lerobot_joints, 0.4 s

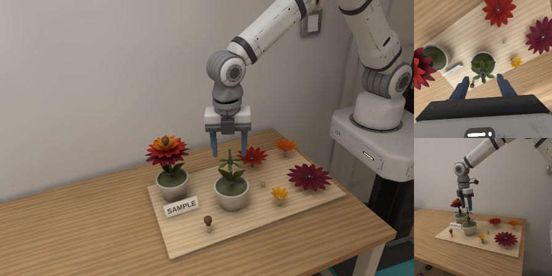R joints -12 33 87 0 59 -58, 636 121 998, 0 0 -100, -94 34 0, 64. Torso joints 489. Camera 833 745 1449, -19 -83 -53, -96 27 -8
{"j1.pos": -11.8, "j2.pos": 32.8, "j3.pos": 87.4, "j4.pos": 0.3, "j5.pos": 59.5, "j6.pos": -58.4, "grip.pos": 58, "t1.pos": 488.6}

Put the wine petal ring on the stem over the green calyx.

{"j1.pos": -11.9, "j2.pos": 31.5, "j3.pos": 85.9, "j4.pos": 0.2, "j5.pos": 62.4, "j6.pos": -58.4, "grip.pos": 58, "t1.pos": 488.5}
